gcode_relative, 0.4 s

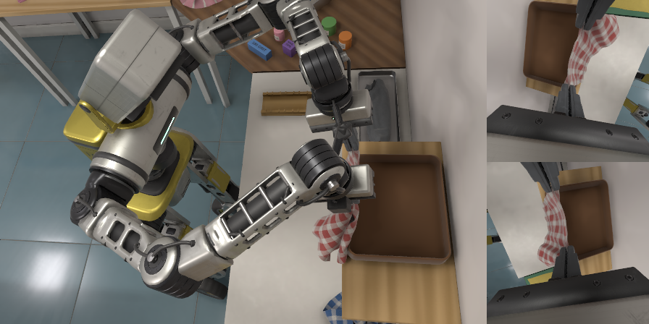R 547 -60 450, 22 22 -95, 93 24 27, 2. L 519 52 450, 30 -9 -95, -93 -23 -27, 2. Base. Camera 592 -376 1222, -30 38 -88, 92 34 -17

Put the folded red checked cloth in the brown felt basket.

T1 G91 G1 X35.0 Y8.8 Z-17.6 A1.1 B-3.8 C0.0 S0.0
T2 G91 G1 X34.4 Y9.1 Z-17.2 A0.8 B-4.0 C-0.1 S0.0
